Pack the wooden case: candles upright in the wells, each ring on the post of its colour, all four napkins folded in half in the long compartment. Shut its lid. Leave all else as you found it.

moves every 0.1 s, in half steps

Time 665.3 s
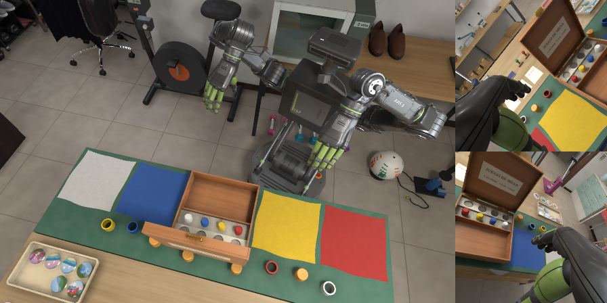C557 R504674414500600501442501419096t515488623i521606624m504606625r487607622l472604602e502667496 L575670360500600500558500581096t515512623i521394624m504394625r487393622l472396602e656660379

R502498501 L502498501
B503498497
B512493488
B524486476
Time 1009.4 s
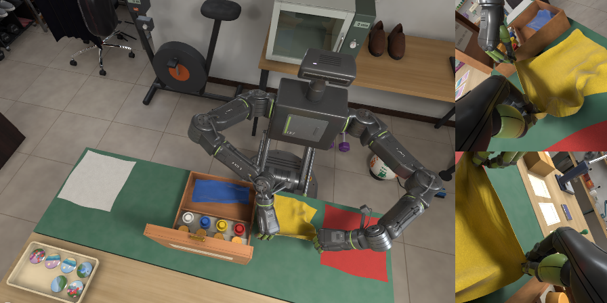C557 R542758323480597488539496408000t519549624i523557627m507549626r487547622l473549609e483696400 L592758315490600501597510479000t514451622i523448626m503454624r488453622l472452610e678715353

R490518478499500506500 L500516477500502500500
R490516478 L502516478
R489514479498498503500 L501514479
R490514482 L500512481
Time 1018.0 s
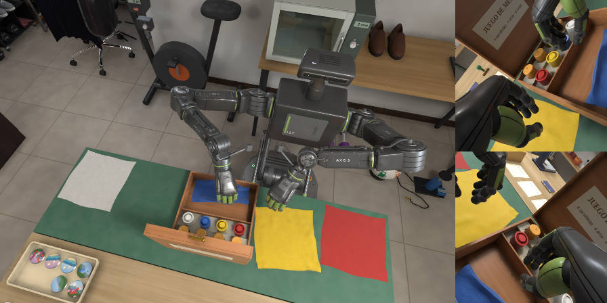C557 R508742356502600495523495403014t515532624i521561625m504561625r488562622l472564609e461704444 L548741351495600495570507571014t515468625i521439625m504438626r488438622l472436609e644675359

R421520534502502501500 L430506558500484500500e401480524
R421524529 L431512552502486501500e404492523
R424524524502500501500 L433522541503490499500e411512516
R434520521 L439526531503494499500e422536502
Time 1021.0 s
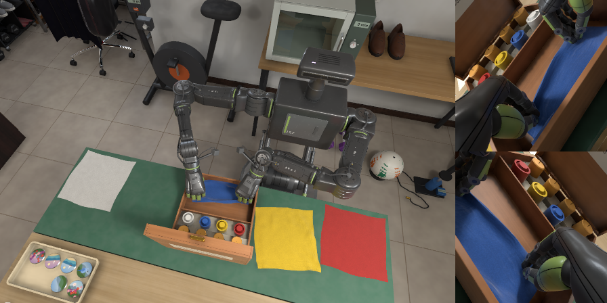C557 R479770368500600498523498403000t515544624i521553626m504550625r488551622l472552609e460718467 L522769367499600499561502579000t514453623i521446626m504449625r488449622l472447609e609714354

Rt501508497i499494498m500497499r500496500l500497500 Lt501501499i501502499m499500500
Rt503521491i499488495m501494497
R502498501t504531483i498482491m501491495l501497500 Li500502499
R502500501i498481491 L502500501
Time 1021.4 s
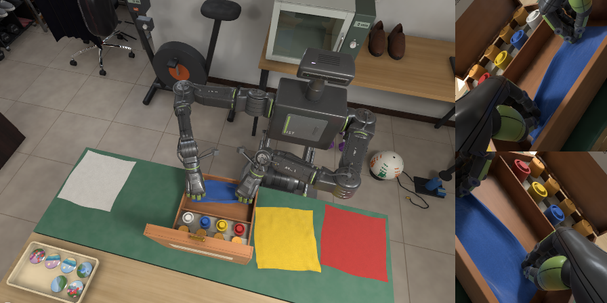C557 R479770368500600498523498403000t515547623i522552625m504549625r488547622l472550609e460719467 L523769367499600499561502579000t515456623i522447625m503449625r488449622l472447609e609714354

R502504501 L502504501e497514501
R502506501t505525486i496483492 L502506501t500498500m501500500e501524498
R502504501 L503506499t500497500i499503500m501501500r500504500l500504500e501526498
R502504501t505525486 L503504499t502484494i499510496m501504498e498518499
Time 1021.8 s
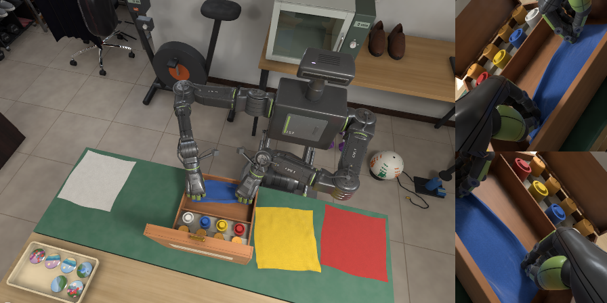C557 R479771368500600498523498403000t514550622i523552625m503549625r488547622l473549609e460718467 L523770367498600499561502579000t515456623i522446626m504449625r487450622l472448609e609718354

Lt504473486i498516492m500507496
Lt504470484i498518491m500508496
Li498517492
Li498518492
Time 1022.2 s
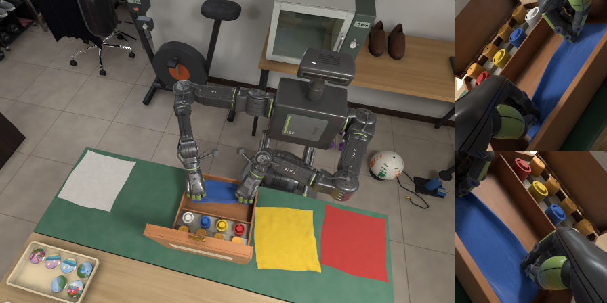C557 R479771368500600498523498403000t514550622i523551625m503549625r488547622l473549609e460719467 L523770367498600499561502579000t513451621i519447625m503450625r488453622l472451609e609719354

hold
hold
Lt506475486
L502500501
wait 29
L501500498
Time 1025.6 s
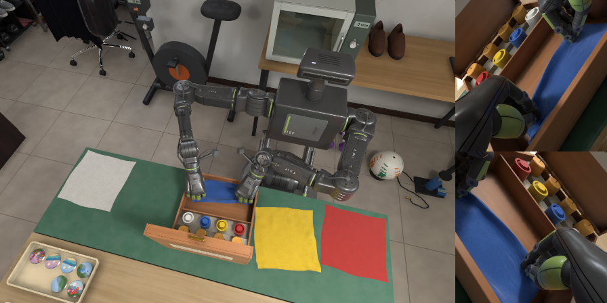C557 R479771368500600498523498403000t514550622i523551625m503549625r488547622l473549609e460719467 L523770367498600499561502579000t513450621i522448625m503450625r488453622l472451609e609719354

R502502501 L500500496
L500500493
R503502499 L499500490
L499500490
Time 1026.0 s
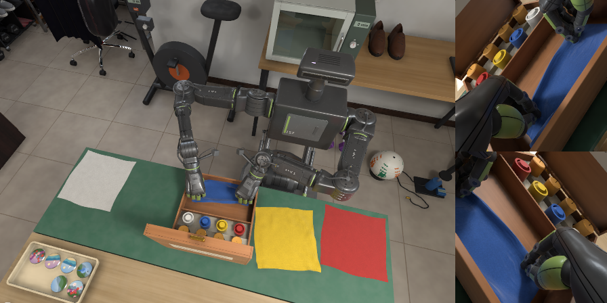C557 R479771368500600498523498403000t514550622i523551625m503549625r488547622l473549609e460719467 L522770366499600499561502579000t513450621i522448625m503450625r488453622l472451609e609719354

R501502498 L501500491
R502502497 L500500488
R500502496 L500500488
R500500496 L498500487
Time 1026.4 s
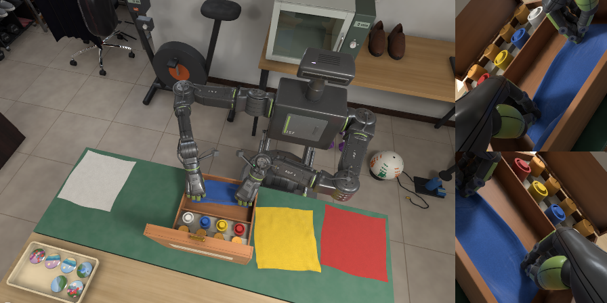C557 R479771368500600498523498403000t514550622i523551625m503549625r488547622l473549609e460718466 L522770363499600499561502579000t513450621i522448625m503450625r488453622l472451609e610719354

R500500496 L498500487
R501502494 L498500487
R500500493 L499500486
R500500493 L499500486
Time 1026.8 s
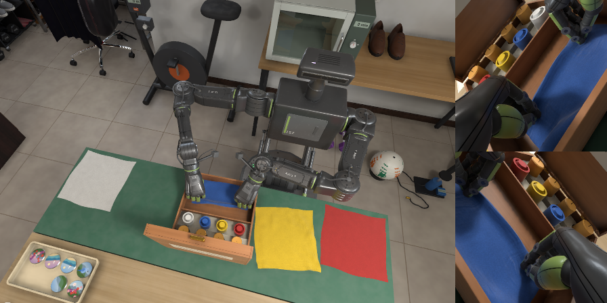C557 R479771367500600498523498403000t514550622i523551625m503549625r488547622l473549609e460718465 L521770361499600499561502579000t513450621i522448625m503450625r488453622l472451609e610719354

R501502491 L498500485
R501500491 L498500485
R500500493 L499500483
R499502490 L497500482
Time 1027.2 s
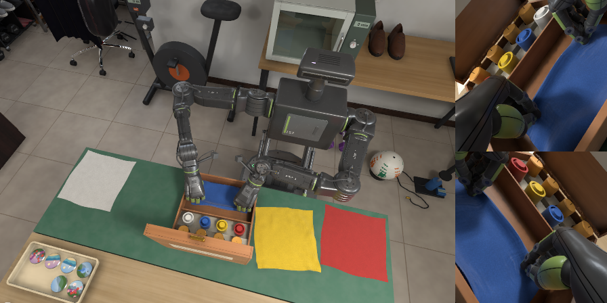C557 R478771365500600498523498403000t514550622i523551625m503549625r488547622l473549609e460717463 L521770357499600499561502579000t513450621i522448625m503450625r488453622l472451609e611719353

R499500490 L497500482
R499500490 L497500482
R499500490 L497500482
L498500487
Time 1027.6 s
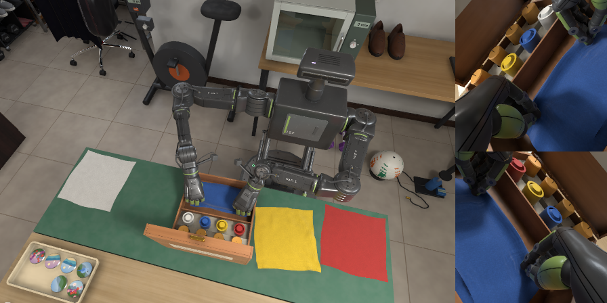C557 R478771363500600498523498403000t514550622i523551625m503549625r488547622l473549609e460717461 L520770353499600499561502579000t513450621i522448625m503450625r488453622l472451609e611720353

hold
hold
hold
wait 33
R502488501 L502486504
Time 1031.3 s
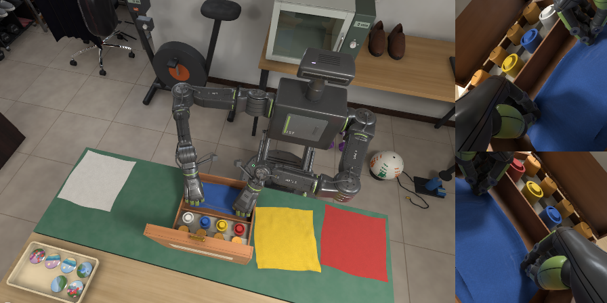C557 R478771363500600498523498403000t514550622i523551625m503549625r488547622l473549609e460717461 L520770353499600499561502579000t513450621i522448625m503450625r488453622l472451609e611720353

R503472502e501498503 L504472505e500480500
R507456504e501494503 L505456508e501470503
R509448505 L506446509
R511444505 L509442508
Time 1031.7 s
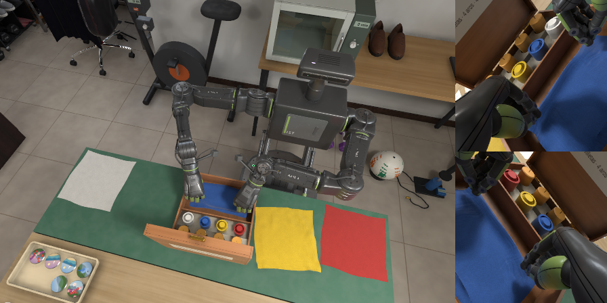C557 R479762363500600498523498403000t514550622i523551625m503549625r488547622l473549609e460716462 L520761354499600499561502579000t513450621i522448625m503450625r488453622l472451609e611715353

R511446505t504517492i497487495m501495497r500504500l500504500 L510444506r500496500l500497500
R512446503t502510495i498491497m501497498 L511444505t504483491i498513494m502506497l500496500
R512448503t501502498i499495498m501499499 L509448505t503491495i499509497m501503498e505460503
R510468503t500496500i499498499m501501500 L507468504t501499499i500504499m501501500e502466504
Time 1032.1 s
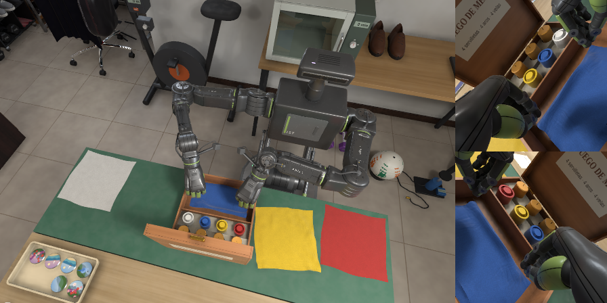C557 R481751364500600498523498403000t514548622i523552626m504549625r488551622l473553609e460714461 L522750355498600499561502579000t514451622i522447626m503449625r488449622l472447609e613708353

R505488503 L503488502t500504500i500502500m500500501
Ri499498500m500501501
Lt500502500i500501500
Lm500499499
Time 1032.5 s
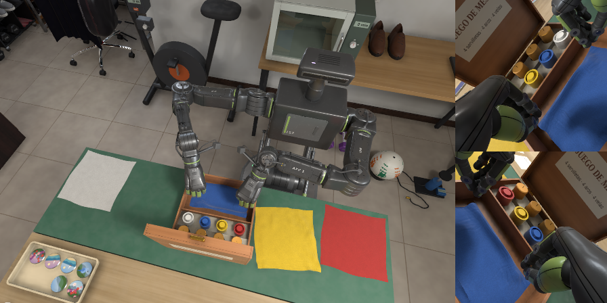C557 R481751364500600498523498403000t514545622i522553626m504549625r488551622l473553609e460714461 L522750355499600499561502579000t514455622i523447626m503450625r488449622l472447609e613706353

Rt500499500i500498499
Rm499501500 Lm500499500
Li499502499
hold
hold
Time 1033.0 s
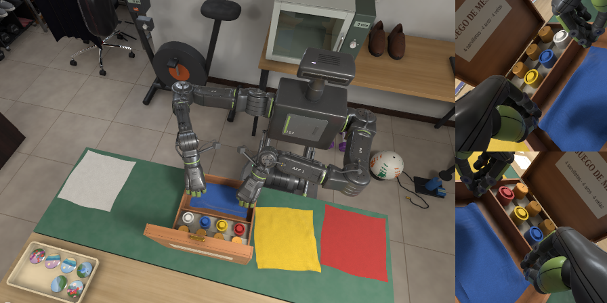C557 R481751364500600498523498403000t514545622i523553626m503549625r488551622l473553609e460714461 L522750355499600499561502579000t514455622i522447626m503449625r488449622l472447609e613706353

R536490480502498501500t500496501i501502501m499504501r500504501l499503501 L539496486502498501500t500504501i501498501m500497501r500497501l499497501
R570484458t499480503i501515503m500518503r499516502l495516503 L575492469502496501500t499520503i501483503m499485502r499484502l497486503
R588482448502498501500t500466502i500532501m500529502r500528501l498528502 L591488457500494500500t500534502i501472502m498469501r500472501l499470502
R587482450500498500500t500463500i499532499m500530500r500529500l500528500e508462430 L590488459501494498500t500537501i499468499m500468500r500471499l500470499e580494481
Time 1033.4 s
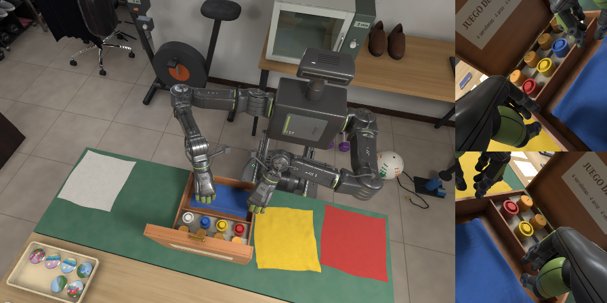C557 R492749357500600500524500403024t514527625i524567629m502566628r487566624l469568612e460709451 L534749349498600499559502581023t513472625i523434629m502434627r487434624l469432612e625707349

R583484452500496500500t500476499m501519498r501519499l504521497 L587488461501494498500i499476497m501480498l503480497e581492486
R582482454t500488499i499511497m501513498r500511499l503512497 L586488463501494498500t500512499m502489498r500489499l502489497e583496490
R583486452500498500500t500497500i499503499r500507499 L586490463501494498500i499495498r500493499l502495499e581502493
R582490449502498501500i499501499 L587492461503494499500t501501500l501497499e585502498
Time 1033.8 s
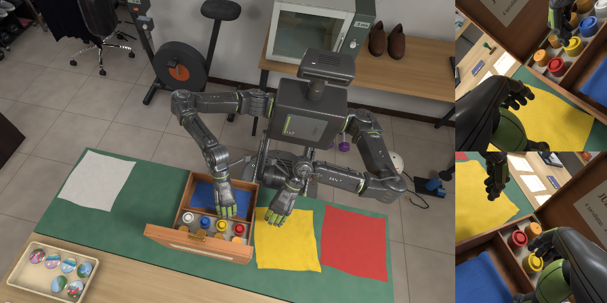C557 R510746346500600500526500403070t514504624i522590626m503588626r487587622l472590609e463701434 L553747341499600500555501583070t514496624i522411626m504411625r487413622l472409609e643706347

R578500445502496501500 L584500458503492499500t501499500i499500499e581508502
R576508443502496501500t501501501i499500500 L583510457501492498500
R576510443502496501500i499500500 L581516456501490498500
R576510443502496501500 L582518454503490499500
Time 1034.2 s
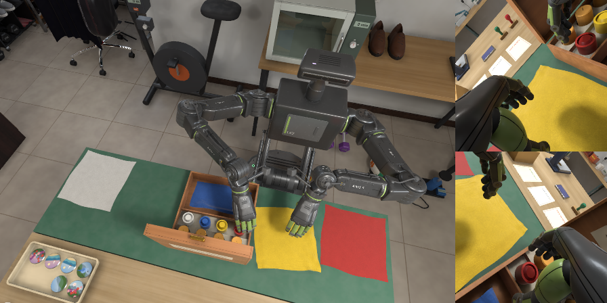C557 R527748334499600502529503404071t515504625i521590626m503590625r487590622l472591609e472696416 L570749331499600501550499587070t515496624i521411625m504410625r487410621l473410609e660709348

R576512443e554490423 L582520454504490498500
R572516448500496500500e554494430 L576520455502490497500
R551534463 L562528463501490498500
R526554481 L546538474500492500500
